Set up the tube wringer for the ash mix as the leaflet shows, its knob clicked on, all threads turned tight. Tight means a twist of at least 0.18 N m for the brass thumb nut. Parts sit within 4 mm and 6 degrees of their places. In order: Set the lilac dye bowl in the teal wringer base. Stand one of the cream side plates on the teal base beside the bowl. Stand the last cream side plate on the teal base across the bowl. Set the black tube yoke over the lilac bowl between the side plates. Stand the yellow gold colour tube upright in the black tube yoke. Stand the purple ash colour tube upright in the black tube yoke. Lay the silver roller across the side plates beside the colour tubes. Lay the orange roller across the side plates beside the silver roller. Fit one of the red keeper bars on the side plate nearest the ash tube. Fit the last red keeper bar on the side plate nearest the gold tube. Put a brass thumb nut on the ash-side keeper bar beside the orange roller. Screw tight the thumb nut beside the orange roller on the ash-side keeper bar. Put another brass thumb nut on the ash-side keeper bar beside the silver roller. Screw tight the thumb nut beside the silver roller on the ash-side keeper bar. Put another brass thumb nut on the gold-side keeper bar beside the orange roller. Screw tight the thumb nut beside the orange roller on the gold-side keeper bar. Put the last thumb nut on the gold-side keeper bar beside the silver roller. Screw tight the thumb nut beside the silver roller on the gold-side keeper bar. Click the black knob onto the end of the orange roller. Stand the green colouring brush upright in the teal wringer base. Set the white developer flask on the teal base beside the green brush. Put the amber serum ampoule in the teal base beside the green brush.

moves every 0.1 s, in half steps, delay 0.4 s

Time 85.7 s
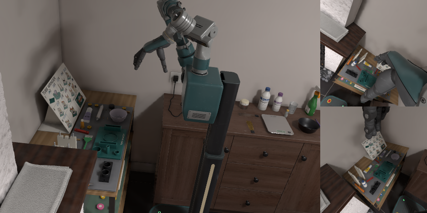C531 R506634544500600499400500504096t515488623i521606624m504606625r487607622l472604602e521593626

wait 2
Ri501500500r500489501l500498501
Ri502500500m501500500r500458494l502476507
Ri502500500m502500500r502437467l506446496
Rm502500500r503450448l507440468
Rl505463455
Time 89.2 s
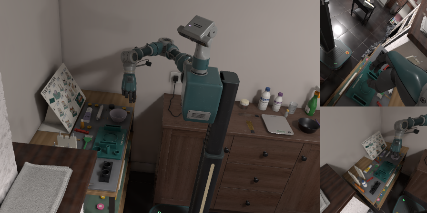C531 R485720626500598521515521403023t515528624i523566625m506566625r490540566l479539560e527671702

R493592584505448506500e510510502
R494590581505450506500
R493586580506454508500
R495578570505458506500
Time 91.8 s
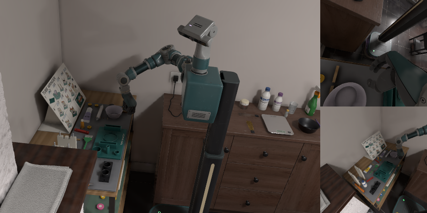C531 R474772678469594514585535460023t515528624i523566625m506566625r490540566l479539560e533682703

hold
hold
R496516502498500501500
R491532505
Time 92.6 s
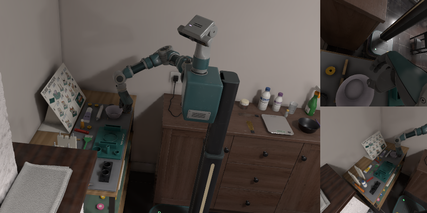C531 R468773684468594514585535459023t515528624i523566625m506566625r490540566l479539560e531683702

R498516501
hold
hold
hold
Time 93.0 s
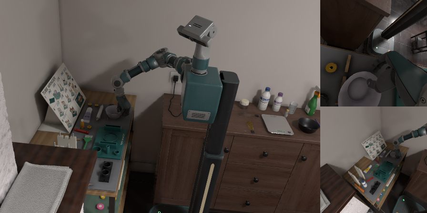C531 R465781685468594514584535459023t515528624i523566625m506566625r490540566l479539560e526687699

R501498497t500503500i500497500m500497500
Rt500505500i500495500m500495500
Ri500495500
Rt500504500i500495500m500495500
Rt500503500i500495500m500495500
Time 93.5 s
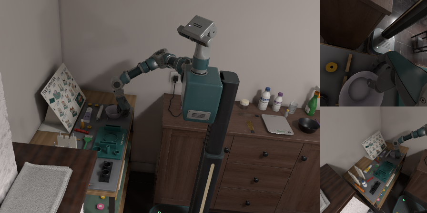C531 R465783685468594514584535459023t515528624i523566625m506566625r490540566l479539560e525688699

Rt500503500i500494500m500495500
Rt500503500i500494500m500495500
Rt500504500i500494500m500495500
Rt500504500m500495500
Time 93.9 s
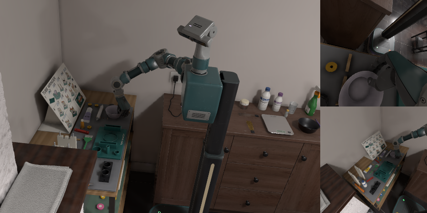C531 R465783685468594514584535459013t515533624i523560626m506561625r490540566l479539560e525688699

Rt500504500i500497499m500496500
R502496499t500500499i500497499m500499500
R502486499t501506498i499495498m500497498r500500499l500500499
R501476497t501513495i498493497m500495496r500500497l501500497
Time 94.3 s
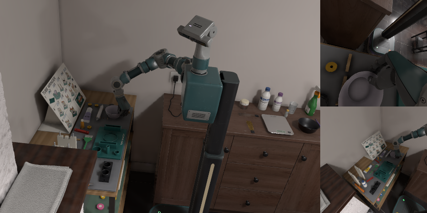C531 R465783685468594514584535459003t515536624i524554626m506555625r490540566l479539560e525688699

R501468497t502518494i498492497m499493496
R501468497t502517494r500500497l501501497
R501478497r500500497
Rt502515494i497491496r500500497l500500498
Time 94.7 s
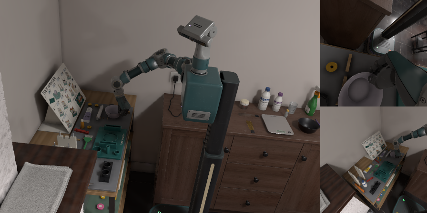C531 R465783685468594514584535459000t515537624i524551626m506552626r490540566l479539560e526687699

Rr500500497l500500498
hold
R502498495r500501497l500501498
R500490473499498503500
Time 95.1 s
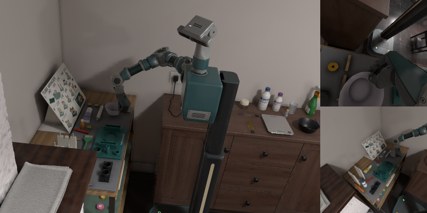C531 R465777685468594514584535459000t515539624i524551626m505551625r490540562l479540556e527685700

R500482446
R499472418500496504500r499501499l500501498
R501470396
R506468383497500504500e477496489
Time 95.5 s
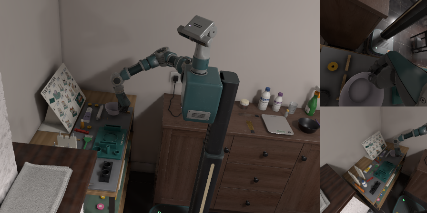C531 R465776685468594514584535459000t515539624i524550625m505551625r491540559l479540553e527685700

R511472376496504504500r500501499e473498487
R515478374e468506480
R516486373499502503500e456514471
R511494376500500500500
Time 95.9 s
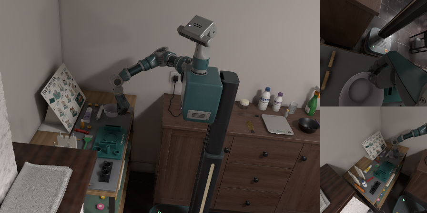C531 R464772669466593513584537461000t515539624i524550625m505551625r490541557l478542551e525685699

R508504382503498496500
R506522405504498494500
R507536429504502494500
R509542460504504494500
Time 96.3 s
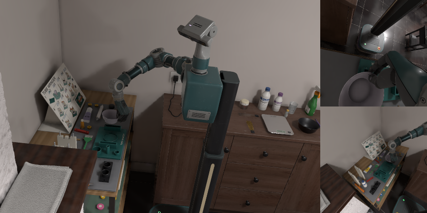C531 R467767643464592512583538458000t515539624i524550625m505551625r490542556l478542551e517686695

R508538480504504496500
R506524495
R504508498502500499500
hold
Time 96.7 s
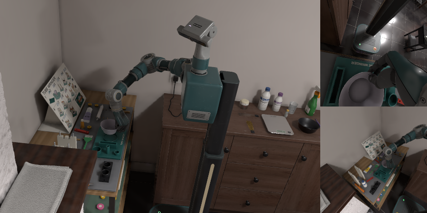C531 R468771623468593515584536459000t515539624i524550625m505551625r490542556l478542551e506692684

hold
hold
R500498496
R502500495
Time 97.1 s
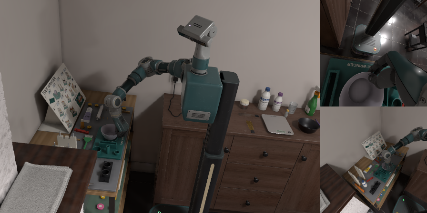C531 R469777621470594517584534459000t515539624i524550625m505551625r490542556l478542551e504695681

R502504495
R503508496
R502510499
R502510499
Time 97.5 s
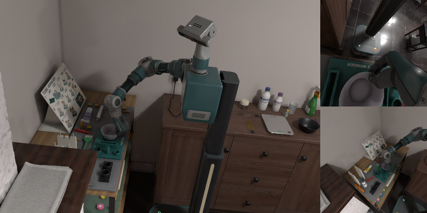C531 R469777621470594517584534459000t515539624i524550625m505551625r490542556l478542551e504696681

R502512499
R502510499
R502506499
hold
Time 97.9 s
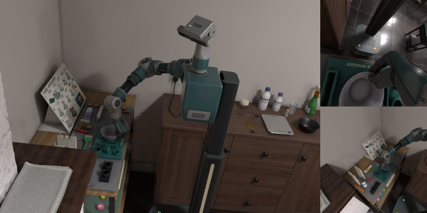C531 R469778620470594517584534459000t515539624i524550625m505551625r490542556l478542551e503696680

R502498499
hold
hold
R501500497
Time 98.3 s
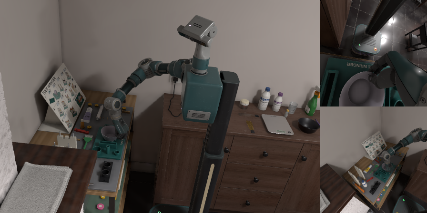C531 R469780621470594517584534459000t515539624i524550625m505551625r490542556l478542551e504697680

hold
hold
Rt502512495i498493497m500495497r500501500
Rt501505498i499497499m500498499
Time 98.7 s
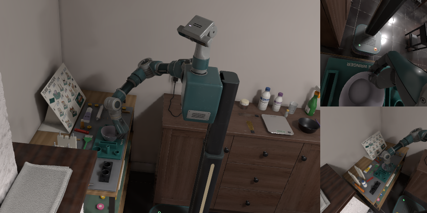C531 R469780621470594517584534459000t515539624i524550625m505551625r490542556l478542551e504697680

Rt500499500i500501500m500501500r500499500
Rt500499500r500499500
Rt500499500i500502500m500502500
Rt500498500i500502500m500503500
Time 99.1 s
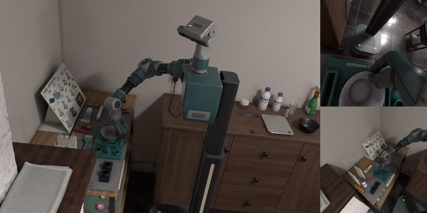C531 R469780621470594517584534459000t515539624i524550625m505551625r490542556l478542551e504697680

Rt500495500i500506500m500507500r500500501l500500501
Rt500489500i500514500m500512500r500500503l500498504
Rt500486501i500516500m501514501r500499503l500499503
Rt500491501r500499507l501498505
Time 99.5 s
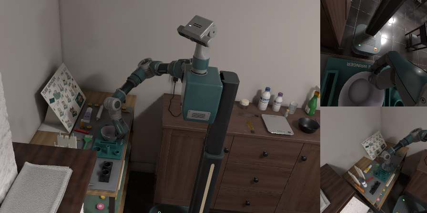C531 R469780621470594517584534459000t515537624i524552625m505553625r490542556l478542551e504697680

Rl500500503
Rm500502500l500500503
Rr500500502l500500502
Rr500500502
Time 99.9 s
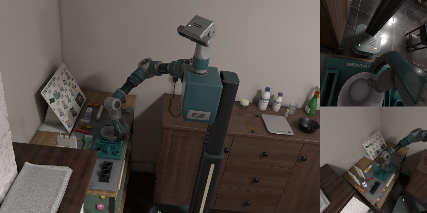C531 R469780621470594517584534459023t514527624i524565625m505565625r490541559l478540554e504697680

R504498498
R517498489l501500501
R531498478
R533484459499502503500
R519466441497504508500
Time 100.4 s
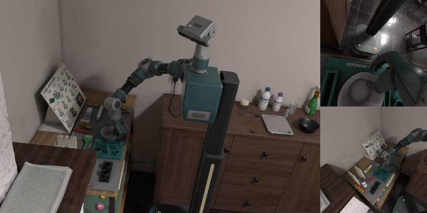C531 R469780621470594517584534459032t514523625i524570625m506570625r490540565l478540558e504697680

R492444426495504512500
R466428419494506514500
R453420416494508514500
R451418417495508516500
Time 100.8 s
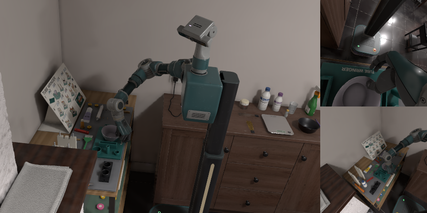C531 R473779616470594517584535458032t515523625i524570625m506570625r490541566l479540559e504698679

R451420417493508517500e455470451
R451420417493508517500
R448420419489510514500
R446422420487512513500
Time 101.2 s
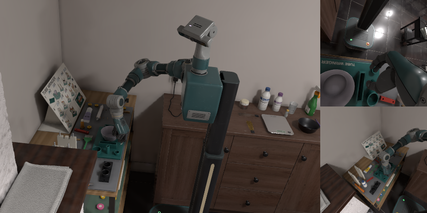C531 R468765600462591515579541453032t515523625i524570625m506570625r490541566l479540559e497695673

R441424422483518511500
R436426422478522509500
R429428426473526509500
R425432431471532508500
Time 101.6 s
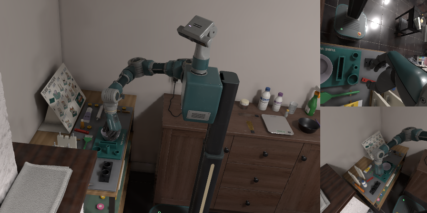C531 R456748583453587513571546446032t515523625i524570625m506570625r490541566l479540559e488689662

R417444441467540510500e488492468
R413462452464546509500e493500477
R422492474463550507500
R436518497463552503500
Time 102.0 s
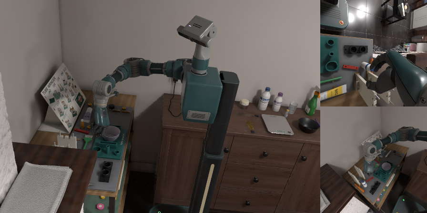C531 R442733567449585507558541430032t515523625i524570625m506570625r490541566l479540559e482686652

R453534513467546501500
R466538517473540500500
R479536515479530499500
R486528512484522499500
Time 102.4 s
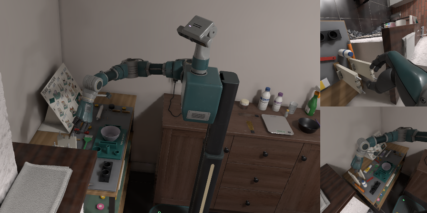C531 R425724557446584503530523407032t515523625i524570625m506570625r490541566l479540559e481686647

R493514508491514500500
hold
R503500496
hold
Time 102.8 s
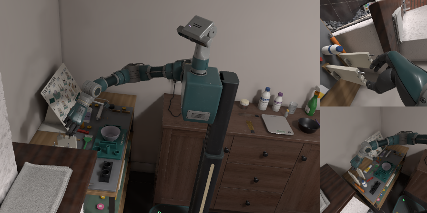C531 R416731561448585502501503400032t515523625i524570625m506570625r490541566l479540559e484694651

hold
hold
R500518500
R496538502500498500500
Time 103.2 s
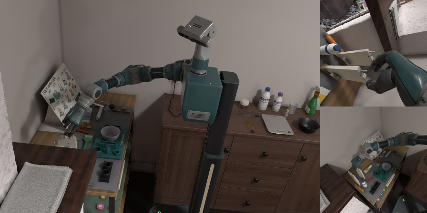C531 R415733562448585501495499400032t515523625i524570625m506570625r490541566l479540559e486697652

R494552501
R492548497
R494544496
R495534498
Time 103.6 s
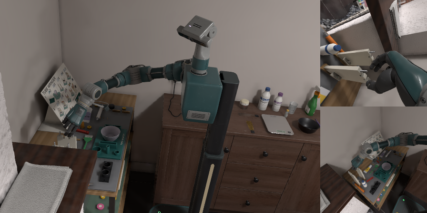C531 R415734562448585501495499400032t515523625i524570625m506570625r490541566l479540559e486697652

R497522499
hold
hold
R504498498
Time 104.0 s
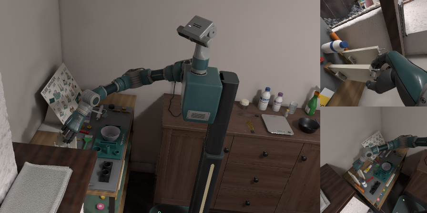C531 R413744562448586501496499400032t515523625i524570625m506570625r490541566l479540559e487702650

hold
hold
Rt500507500i500495500m500495500
hold
Rt500507500i500495500m500495500
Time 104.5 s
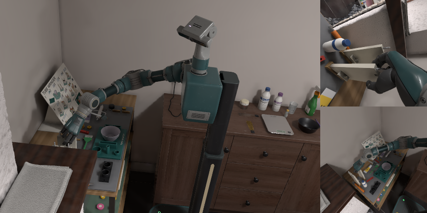C531 R412747562448585501496499400032t515523625i524570625m506570625r490541566l479540559e487703649

Rt500506500i500495500m500495500
Rt500506500i500495500m500495500
Rt500506500i500495500m500495500
Rt500506500i500495500m500495500
Rt500502499i500499499m500499499
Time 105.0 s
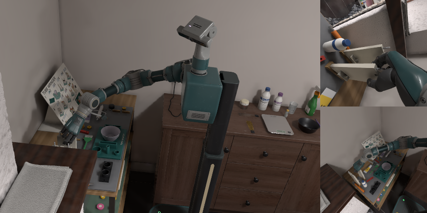C531 R412747562448585501496499400021t515529625i524565625m506565625r490541566l479540559e487703649

Rt501511496i499496498m500496497r500500499
Rt502519493i498492497m500492496r500500497l500500497
Rt503524490i498489496m500489495
Rr500500497
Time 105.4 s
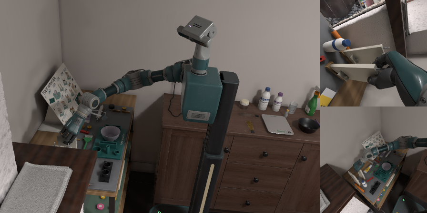C531 R412747562448585501496499400011t515534625i524560626m506560626r490541566l479540559e487703649

R503488496t502522491i498488496r500500497l501501498
R503474496r500500497l501501498
R501458497r500500497l500501498
R504452498
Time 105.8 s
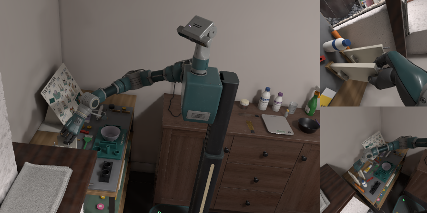C531 R412748562448585501496499400009t515536624i524560625m507560625r490540564l479540557e487703649

R504460498i498489496r500500497l500500498
hold
Rr500501498l500501498
R502500499
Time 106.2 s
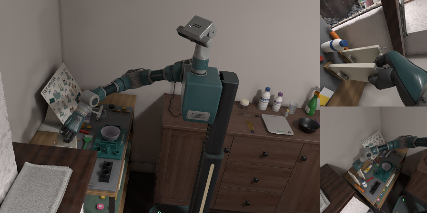C531 R412743562448585501496499400008t515536624i524560625m507560625r490540560l479541554e487701649

hold
Rr499501499l500500499
R505496502
R514494520499500503500
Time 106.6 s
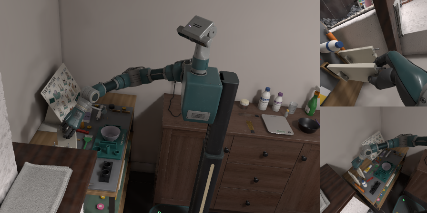C531 R412738562448585501496499400008t515537624i524560625m507560625r490541558l479541552e486699650

R528490542501500506500r500501499e518496549
R542484566502500508500e531492574
R554478580504502507500
R563474589504504504500
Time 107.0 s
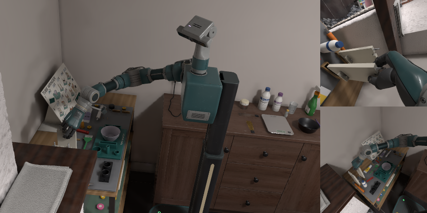C531 R412739562448585501496499400008t515537624i524560625m507560625r490542557l478542551e486699650

R570472590503504501500
R582478586501504497500
R590486580500502496500
R592492570499498494500
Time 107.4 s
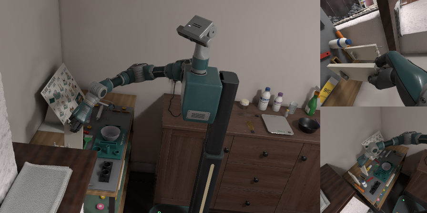C531 R420736575444583502496499400008t515537624i524560625m507560625r490543556l478542551e493698665

R590498558496496493500
R582502546496496493500
R569504535497498495500
R549512522498498496500
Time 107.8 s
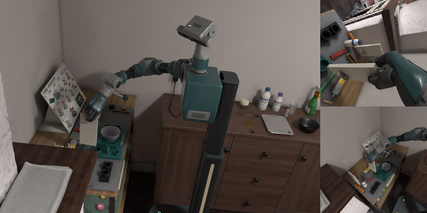C531 R436732594444583504493500400008t515537624i524560625m507560625r490543556l478542551e507695684

R530520512498498496500
R513514504
R504504500
hold
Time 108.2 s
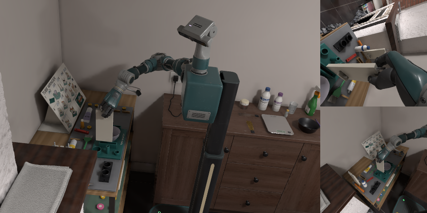C531 R453732604447585501496498400008t515537624i524560625m507560625r490543556l478542551e522691696

hold
R500500496
R496504493
hold
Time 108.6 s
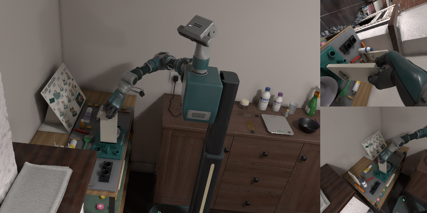C531 R457735606448586500496497400008t515537624i524560625m507560625r490543556l478542551e525691698

hold
hold
hold
hold
